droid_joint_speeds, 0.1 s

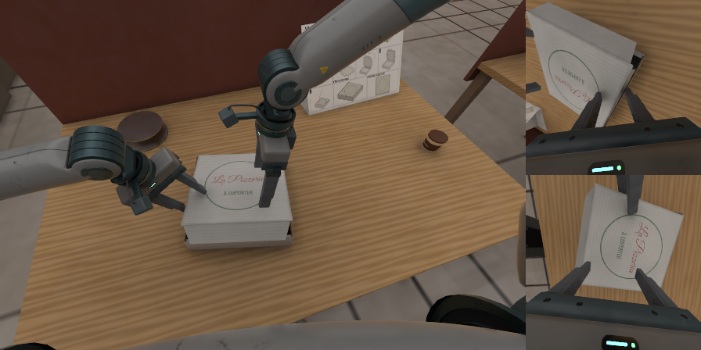R joints 117 19 -125 125 -78 48 3, 442 -35 155, -6 13 -99, 100 1 -6, 107. L joints 63 52 -76 139 64 -77 115, 448 144 98, 19 -32 -93, -47 80 -37, 56. Torso joints 713. Base. Head -6 54. Camera 128 -7 628, 58 -6 -82, -10 -100 0

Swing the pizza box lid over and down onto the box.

[0.17, -0.79, 0.05, 0.16, -0.20, 0.06, 1.11, 0.17, 0.00, 0.00, 0.00, -0.01, 0.00, 0.00, 0.00, 0.56, 0.000, 0.000, 0.000, 0.00, 0.00, 0.00]
